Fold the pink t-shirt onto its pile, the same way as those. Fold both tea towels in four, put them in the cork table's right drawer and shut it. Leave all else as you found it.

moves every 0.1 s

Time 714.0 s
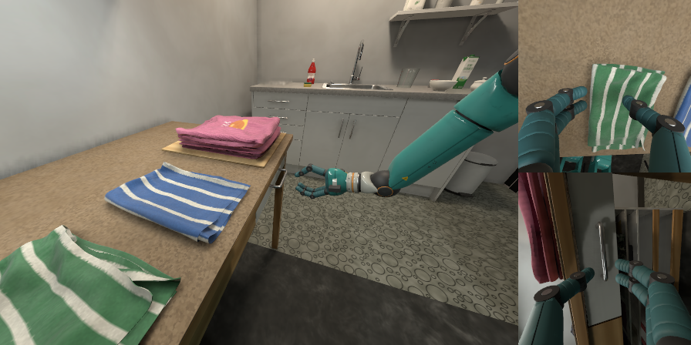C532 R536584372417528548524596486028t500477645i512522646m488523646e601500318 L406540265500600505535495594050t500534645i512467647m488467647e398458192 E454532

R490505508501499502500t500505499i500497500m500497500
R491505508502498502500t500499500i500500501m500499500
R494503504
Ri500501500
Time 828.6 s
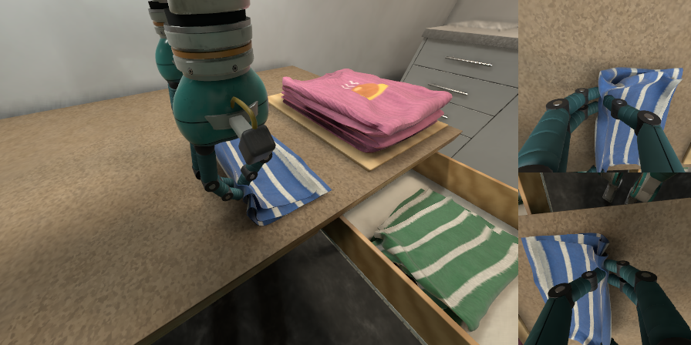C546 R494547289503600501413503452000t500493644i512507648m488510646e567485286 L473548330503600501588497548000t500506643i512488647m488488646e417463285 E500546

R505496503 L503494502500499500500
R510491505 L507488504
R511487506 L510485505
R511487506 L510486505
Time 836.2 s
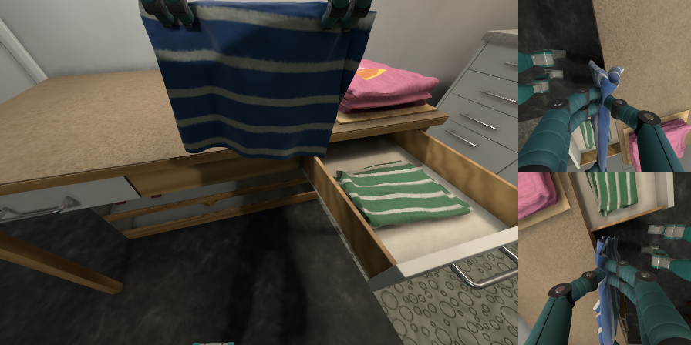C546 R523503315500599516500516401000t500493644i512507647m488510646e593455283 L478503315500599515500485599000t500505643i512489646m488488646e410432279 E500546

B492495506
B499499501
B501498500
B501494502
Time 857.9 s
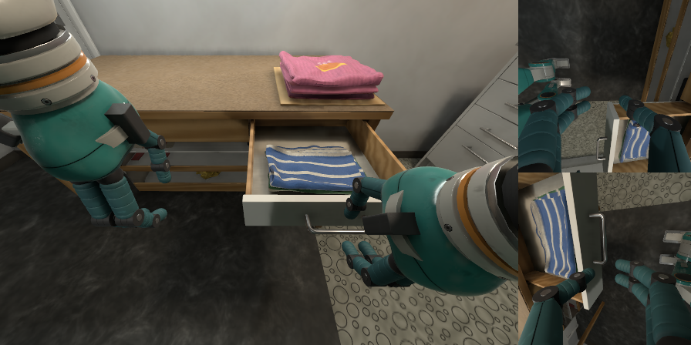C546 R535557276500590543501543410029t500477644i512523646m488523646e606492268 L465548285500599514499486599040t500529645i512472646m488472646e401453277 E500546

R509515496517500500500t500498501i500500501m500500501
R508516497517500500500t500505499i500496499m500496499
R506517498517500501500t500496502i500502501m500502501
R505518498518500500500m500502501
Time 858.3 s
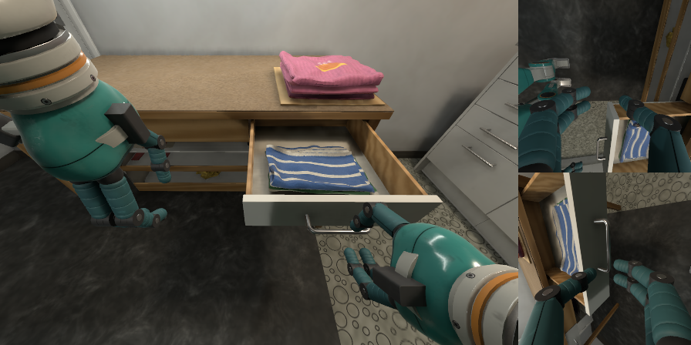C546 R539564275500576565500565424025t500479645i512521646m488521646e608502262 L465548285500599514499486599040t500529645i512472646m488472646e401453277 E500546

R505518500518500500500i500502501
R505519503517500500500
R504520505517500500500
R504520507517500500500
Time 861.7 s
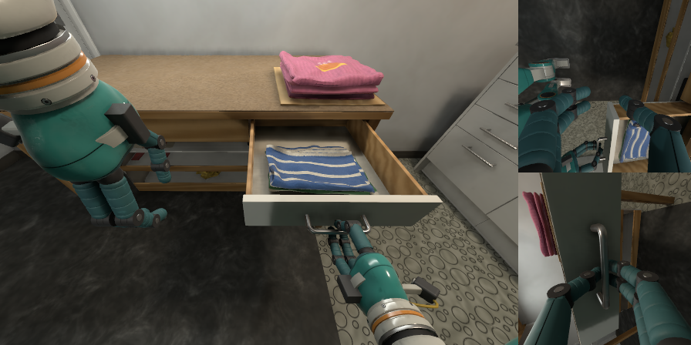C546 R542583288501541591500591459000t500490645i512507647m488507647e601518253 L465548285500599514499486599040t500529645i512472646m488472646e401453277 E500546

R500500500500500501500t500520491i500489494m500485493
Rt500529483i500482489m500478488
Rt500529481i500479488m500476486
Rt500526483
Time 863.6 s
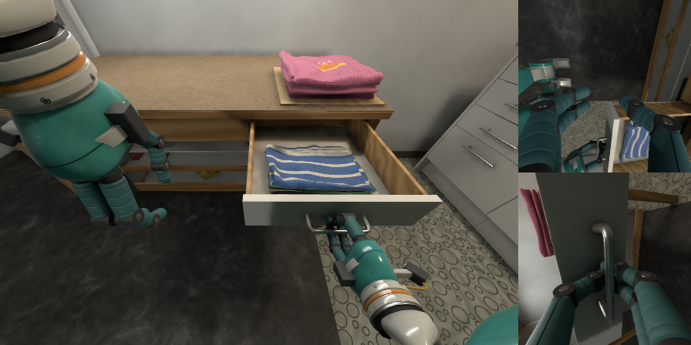C546 R542584294500541591500591459000t500501642i512502644m488499643e600516256 L465548285500599514499486599040t500529645i512472646m488472646e401453278 E500546

R500498525503501500500
R500498529503501500500
R500498530
R500498530503500500500t500519488i500485492m500484492
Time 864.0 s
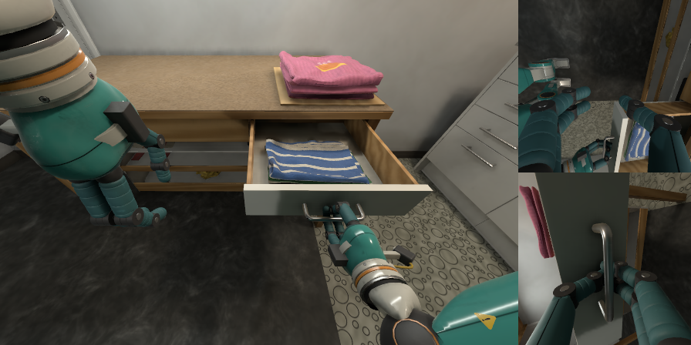C546 R542584302500539592501592461000t500501642i512502644m488500643e599515258 L465548285500599515499485599040t500529645i512472646m488472646e401453277 E500546

R500498531t500513492i500490495m500489495
R500498533503501500500t500507496i500495498m500493498
R500498534503501500500t500501499i500499500m500498501
R500499533503501500500t500495501i500504501m500503502e492494510
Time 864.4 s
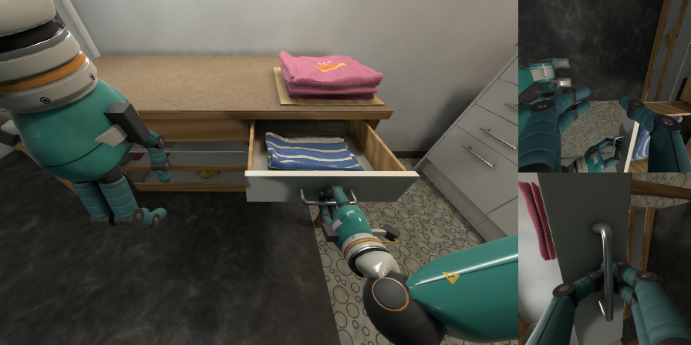C546 R542584312500536593500593464000t500500642i512504645m488501644e598514261 L465548285500599515499485599040t500529645i512472646m488472646e401453278 E500546

R500499533503500500500t500500499i500501500m500499501
R500499534503500500500t500512493i500490495m500491496
R500499535503501500500t500521486i500482490m500483491
R500499535503501500500t500522485i500482490m500482490
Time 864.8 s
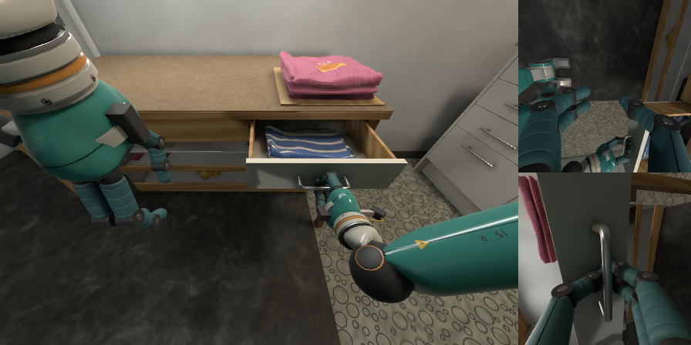C546 R542584323500533595500595467000t500500641i512503644m488500643e595513263 L465548285500599514499486599040t500529645i512472646m488472646e401453278 E500546

R500497535t500521486
R500497535503500500500
R500497535503500500500i500483491m500482491
R500497534503500500500
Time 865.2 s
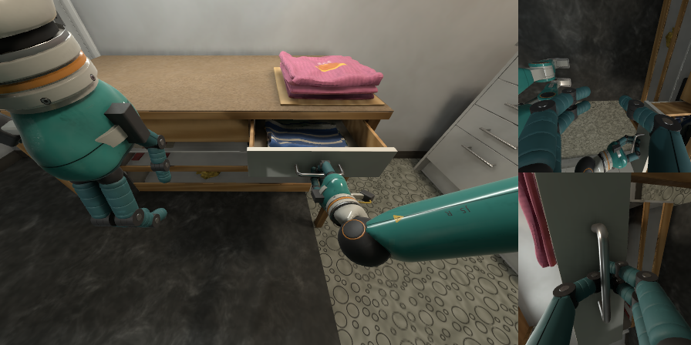C546 R542584334500530595500595470000t500502641i512503643m488499642e591512265 L465548285500599515499485599040t500529645i512472646m488472646e401453277 E500546

R500497533503501500500
R500496532503501500500e486497509
R500496531
R500496531
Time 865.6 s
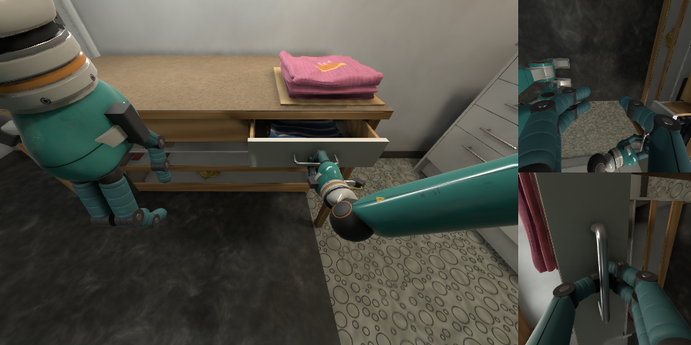C546 R542584344500528596500596472000t500502641i512502643m488499643e586512268 L465548285500599514499486599040t500529645i512472646m488472646e401453278 E500546

R500496530
R500496528
R500496526
R500496525
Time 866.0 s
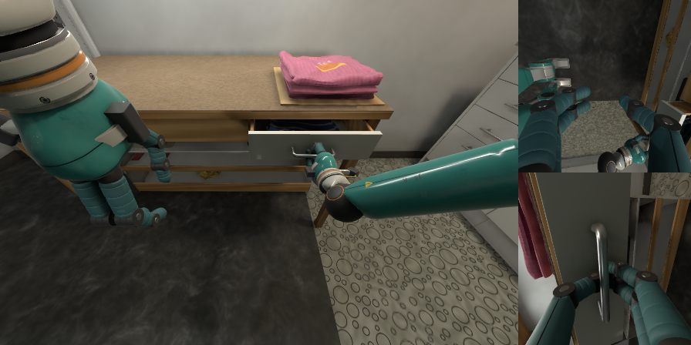C546 R542584353500527596500596473000t500502641i512502643m488499643e582512269 L465548285500599515499485599040t500529645i512472646m488472646e401453278 E500546

R500496524
R500496522
R500496520
R500496518
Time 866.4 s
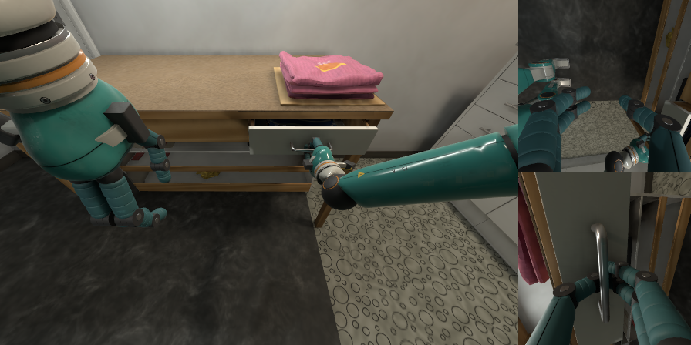C546 R542584359500527596500596473000t500502641i512502643m488499643e578512270 L465548285500599515499485599040t500529645i512472646m488472646e401453278 E500546

R500496517
hold
R500496510
hold
hold
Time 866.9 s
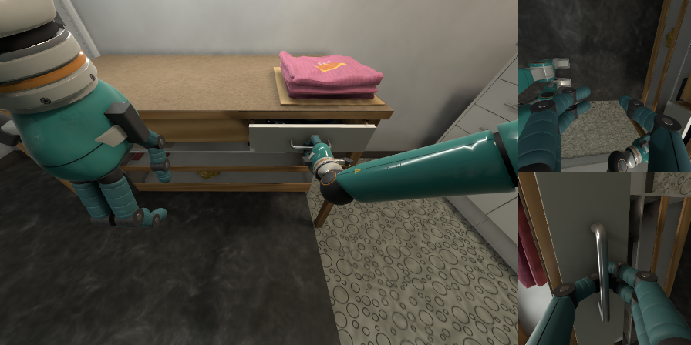C546 R542584362500527596500596473000t500502641i512502643m488499643e577513271 L465548285500599514499486599040t500529645i512472646m488472646e401453278 E500546

hold
B501500500
B503500500
B504500500
B505500500
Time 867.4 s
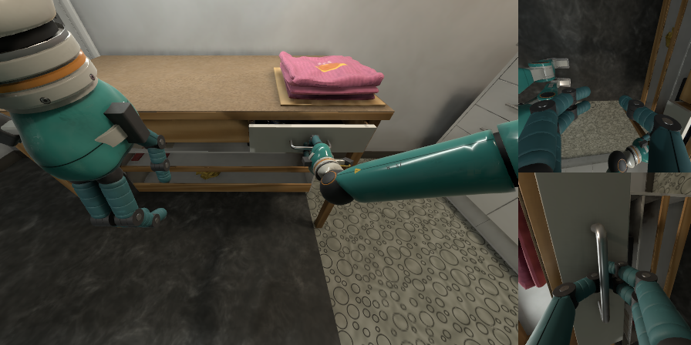C546 R542584362500528596500596472000t500502641i512502643m488499643e577513271 L465548285500599515499485599040t500529645i512472646m488472646e401453278 E500546

B507500500
B508500500
B509500500
B510500500
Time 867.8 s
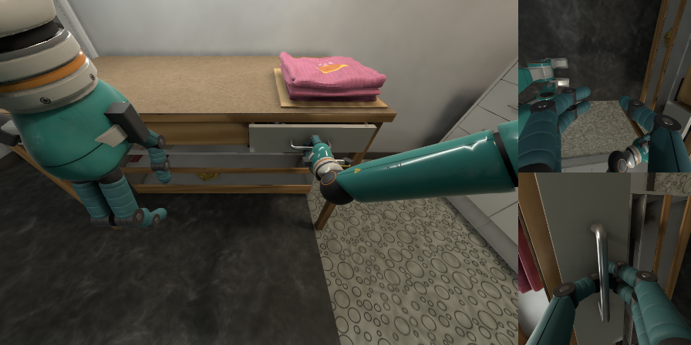C546 R542584362500528596500596472000t500502641i512502643m488499643e577513270 L465548285500599515499485599040t500529645i512472646m488472646e401453277 E500546

B510500500
B510500500
B510500500
B509500500
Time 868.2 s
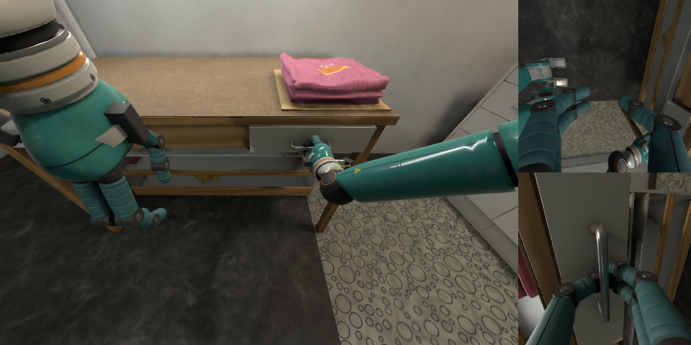C546 R542584362500528596500596472000t500502641i512502643m488499643e577513270 L465548285500599514499486599040t500529645i512472646m488472646e401453277 E500546

B508500500
B508500500
B507500500
B506500500
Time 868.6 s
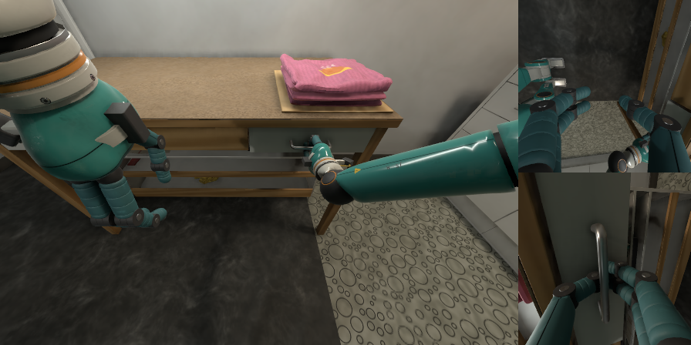C546 R542584362500528596500596472000t500502641i512502643m488499643e577513270 L465548285500599514499486599040t500529645i512472646m488472646e401453277 E500546

B504500500
hold
B501500500
B502500500
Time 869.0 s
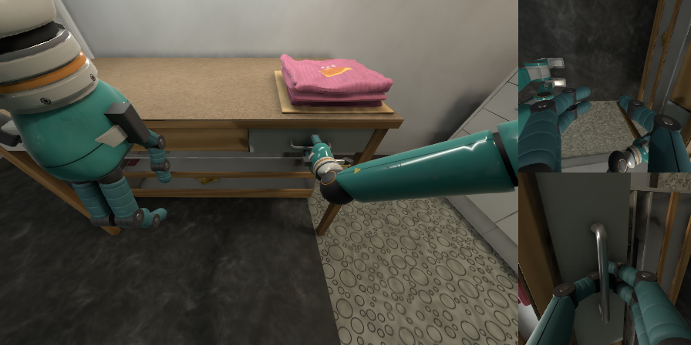C546 R542584362500528596500596472000t500502641i512502643m488499643e577513271 L465548285500599514499486599040t500529645i512472646m488472646e401453278 E500546

B505500500
B507500500
B508500500
R500501501500500500500 B500500500
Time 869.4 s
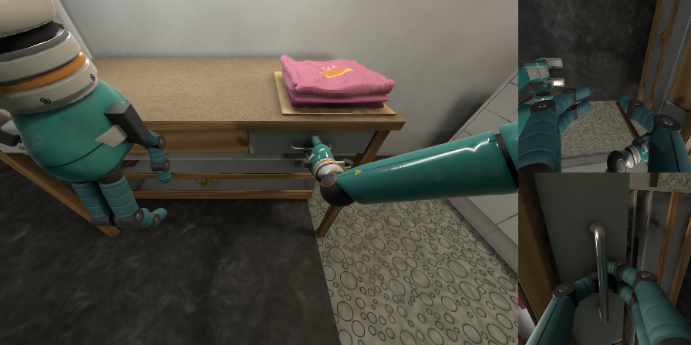C546 R542585360500528596500596472000t500502641i512501642m488498642e577513270 L465548285500599514499486599040t500529645i512472646m488472646e401453277 E500546

Rm500484493
hold
Rm500484492
Rm500484491
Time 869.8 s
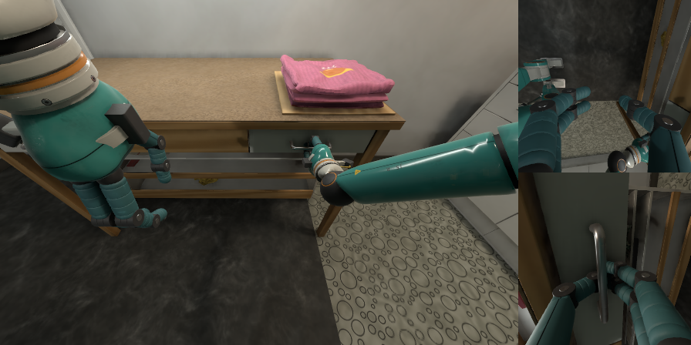C546 R542585361500528596500596472000t500501641i512501643m488497642e577513270 L465548285500599514499486599040t500529645i512472646m488472646e401453277 E500546

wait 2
Ri500485492m500486492
Rt500519486
Ri500486492
R500500500500500500500m500487492 L500500500
Rt500518486
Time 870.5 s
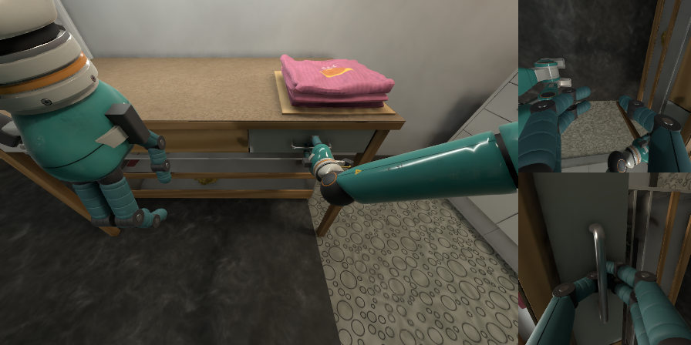C546 R542585361500528596500596472000t500501641i512501643m488497643e577513270 L465548285500599514499486599040t500529645i512472646m488472646e401453277 E500546

Rt500518485i500487492
Rm500488492
Rt500517486m500488493
Ri500488493m500489493
R500499499t500510491i500494496m500495497
R500498497t500491499i500511502m500513503
R500497496t500472504i500527505m500526506
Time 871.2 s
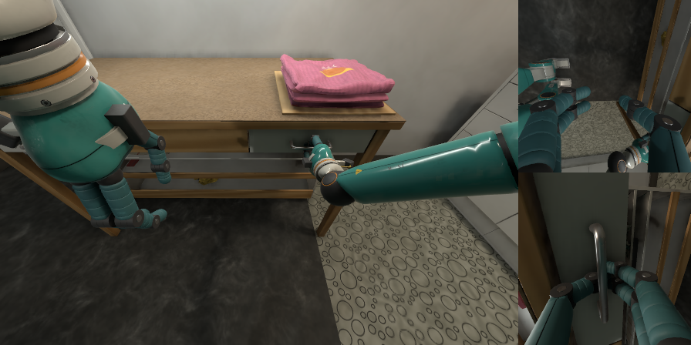C546 R542585360500528596500596472000t500499639i512503643m488499642e578512270 L465548285500599514499486599040t500529645i512472646m488472646e401453277 E500546

R500497496t500467505i500528505m500532506
R500498498t500473505
Rt500487502m500513501
Ri500503500
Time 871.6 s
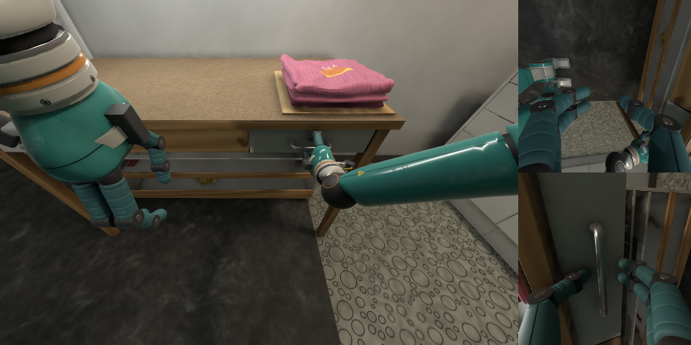C546 R542584359500528596500596472039t500473643i512529648m488529648e579512270 L465548285500599514499486599040t500529645i512472646m488472646e401453277 E500546

R501498502t500495502i500500499m500500499
Rt500495503
Rt500496503i500499499
Rt500496504i500499500
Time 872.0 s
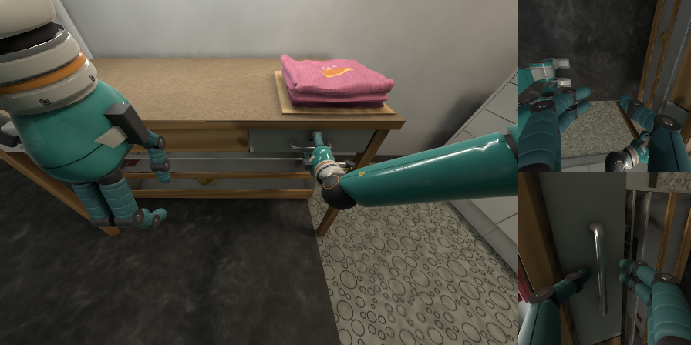C546 R542584358500528596500596472039t500472645i512529647m488528647e579512270 L465548285500599514499486599040t500529645i512472646m488472646e401453277 E500546

Rt500496503m500499500
Ri500499500
hold
Rt500496502i500499500
hold
Rt500496501m500499499
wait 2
R501498503t500495501
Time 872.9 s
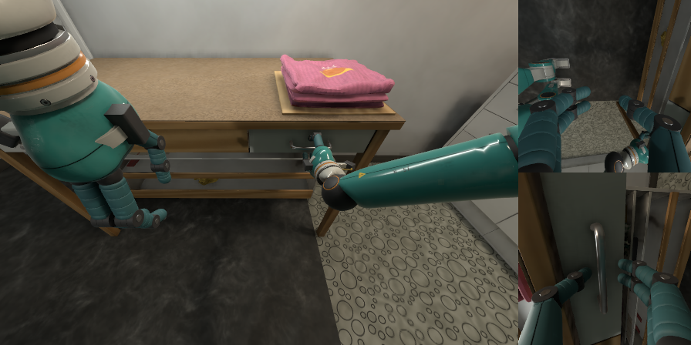C546 R542584358500528596500596472037t500473646i512527647m488527646e579512270 L465548285500599514499486599040t500529645i512472646m488472646e401453277 E500546

R501497499
R501496493t500495500
R500495488
R500495483t500502499
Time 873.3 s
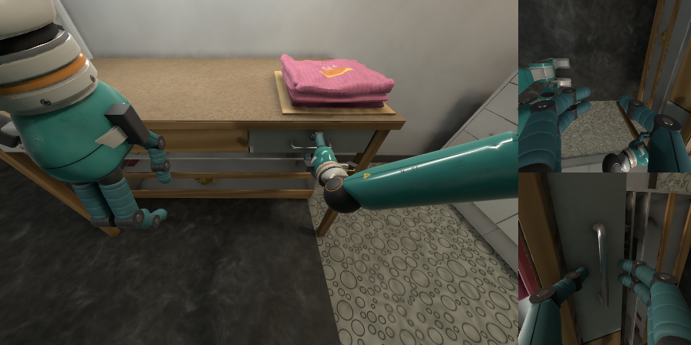C546 R542583355500528596500596472042t500468647i512527647m488527646e583511270 L465548285500599514499486599040t500529645i512472646m488472646e401453277 E500546

R501494481t500503499
R500496485t500503499
hold
Rt500501500
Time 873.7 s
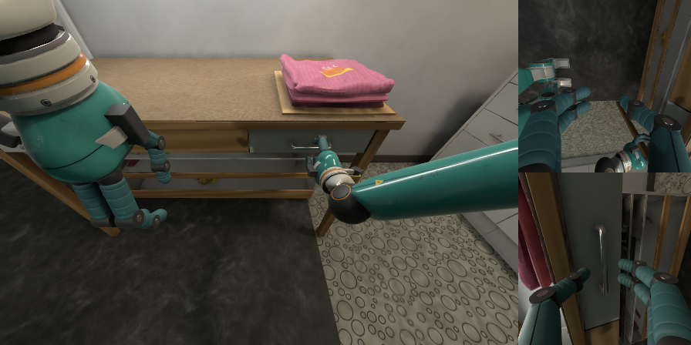C546 R542581349500528596500596472039t500471646i512527647m488527646e587510269 L465548285500599514499486599040t500529645i512472646m488472646e401453277 E500546

hold
Rt500499500i500502500m500503500 Lt500502500i500498500m500498500
R500497492t500490500i500510500m500511501 Lt500511500i500489500m500489500
R499494480t500482500i500518500m500519501 Lt500519500i500481500m500481500
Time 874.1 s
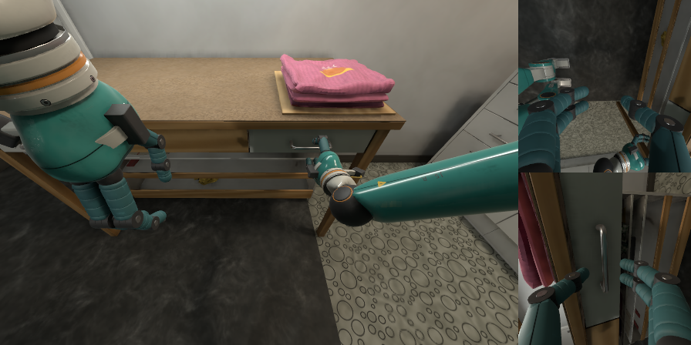C546 R542580347500528596500596472048t500467646i512532647m488532647e588510269 L465548285500599514499486599051t500535645i512467647m488467647e401453277 E500546

R499493474t500475500i500525500m500525500 Lt500525500i500475500m500475500
R500493474t500473500i500527500m500527500e511496497 Lt500527500i500473500m500473500
R500492475t500472499i500528499m500527499e511496497 Lt500527500i500472500m500472500
R501491476t500477499i500522499m500518500e512497496 Lt500520500i500484501m500484501
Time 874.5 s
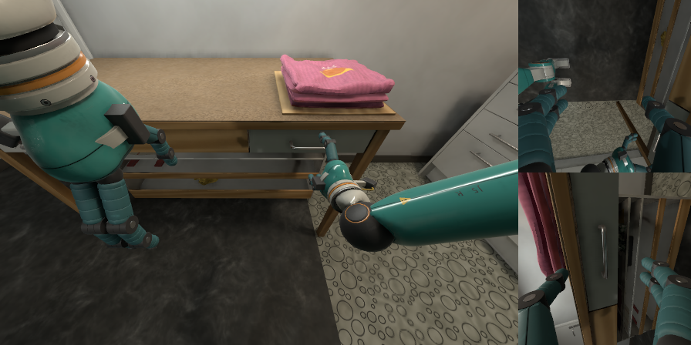C546 R542577336500528596500596472105t500438646i512560648m488560648e593509267 L465548285500599514499486599108t500564646i512438647m488438647e401453277 E500546

R502493475497500501500t500487499m500514499e514495496 Lt500513499i500488499m500488499
R503491476494500500500e516490498
R504491476493500500500t500499500e516488498 Lt500501500
R505492476492500500500
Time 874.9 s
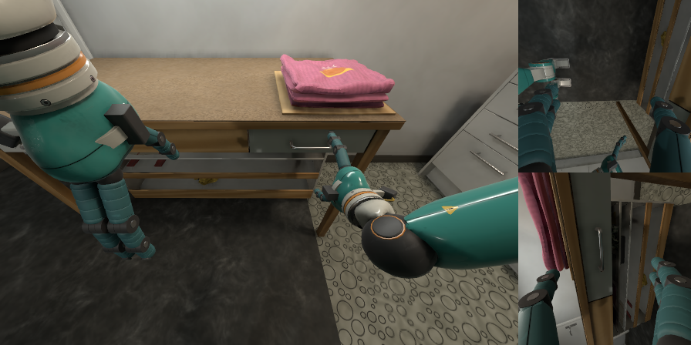C546 R543573324500537593500593463126t500425645i512574646m488574647e600505266 L465548285500599514499486599126t500576645i512427647m488426647e401453277 E500546

R506491477492500500500
R508491477492500500500
R509491477492500500500
R510491477492500500500
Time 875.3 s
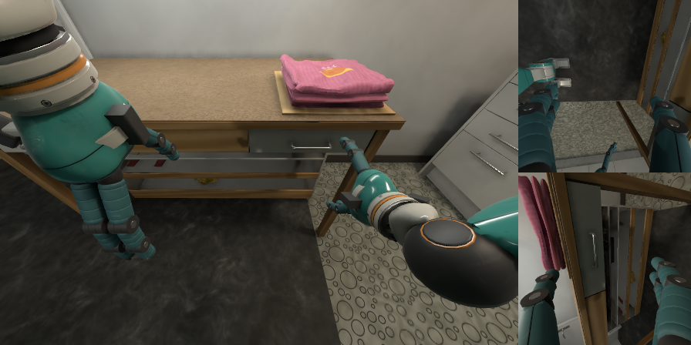C546 R547570313500549587500587451126t500425645i512574646m488574647e607499264 L465548285500599514499486599126t500575645i512427647m488426647e401453277 E500546

R511491477492500500500
R512491478492500500500
R513491478492501500500
R514491478491501500500e515482495
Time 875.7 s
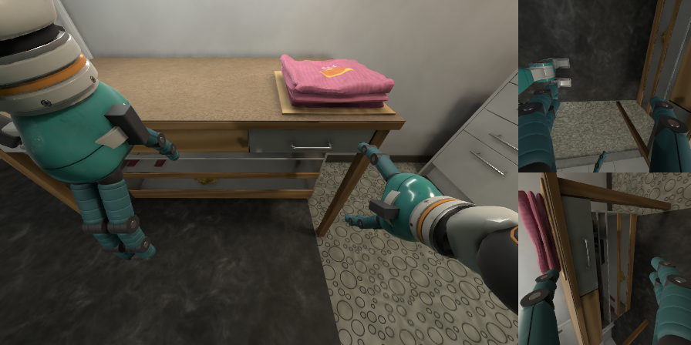C546 R552566303500559581499581441126t500425645i512574646m488574647e615493261 L465548285500599514499486599126t500575645i512427647m488426647e401453277 E500546

R515491478491500500500e516480494
R516491479492500500500e517480491
R518491479492500500500
R518491479492500500500
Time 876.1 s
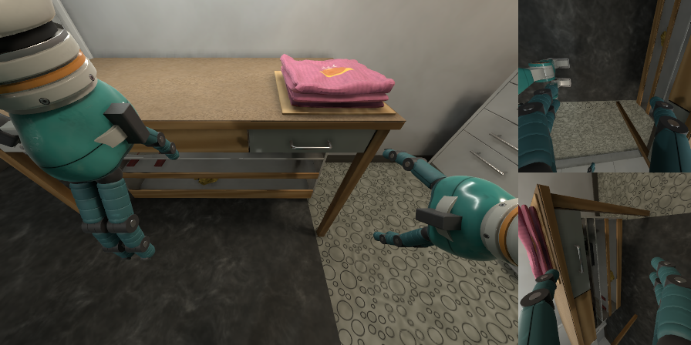C546 R559562294500568573499573432126t500425645i512574646m488574647e622484257 L465548285500599514499486599126t500575645i512427647m488426647e401453277 E500546

R513494485494500499500
hold
hold
hold
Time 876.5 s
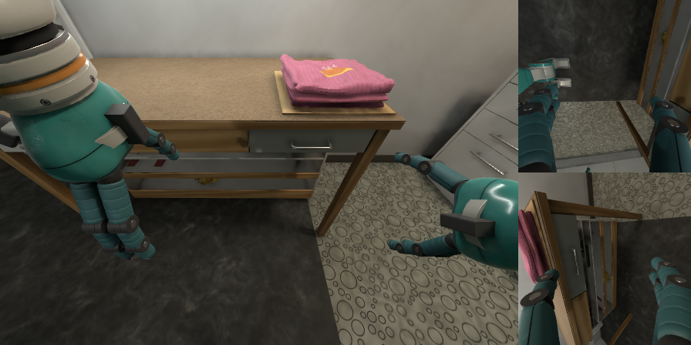C546 R562561290500572570500570428126t500425645i512574646m488574647e625480254 L465548285500599514499486599126t500575645i512427647m488426647e401453277 E500546

hold
hold
hold
hold
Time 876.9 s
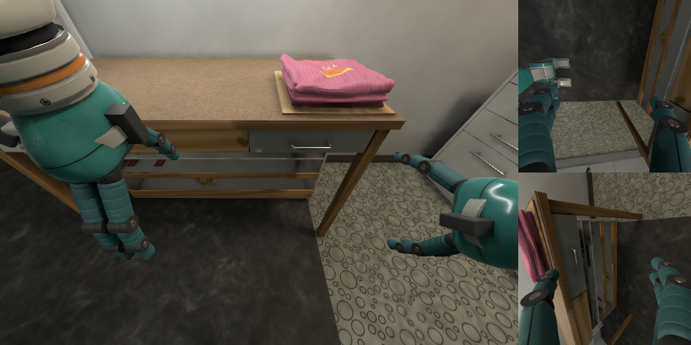C546 R562561290500572570500570428126t500425645i512574646m488574647e625480254 L465548285500599514499486599126t500575645i512427647m488426647e401453277 E500546

hold
hold
hold
hold
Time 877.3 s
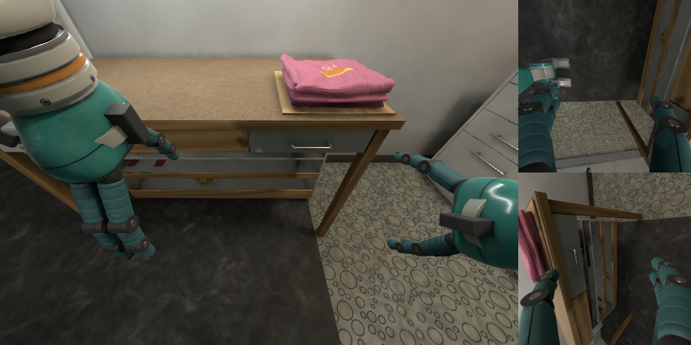C546 R562561290500572570500570428126t500425645i512574646m488574647e625480254 L465548285500599514499486599126t500575646i512427647m488426647e401453277 E500546

done
